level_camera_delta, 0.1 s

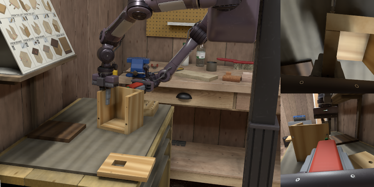R -27 464 1821, -50 0 -87, -87 -2 50, 42. L -144 473 1615, -1 100 -2, 88 0 -48, 16. Base. Camera 595, 1 26 97, 100 -2 0

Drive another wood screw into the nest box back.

R493499484499499498490 L510499514503502498484 B500500500
